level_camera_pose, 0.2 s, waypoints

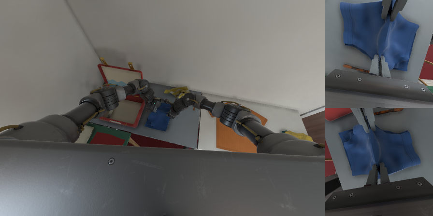R 47 786 377, -35 93 12, 33 0 94, 9. L -59 787 413, 20 98 -7, -34 0 -94, 5. Base. Head 3 61. Camera 863, 0 88 48, 100 0 0
R512697344465593512533500594009 L485697353520598493466500406005 B500500500 E500500

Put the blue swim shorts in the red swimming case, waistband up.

R512696344465593512533500594007 L485697353520598493466500406000
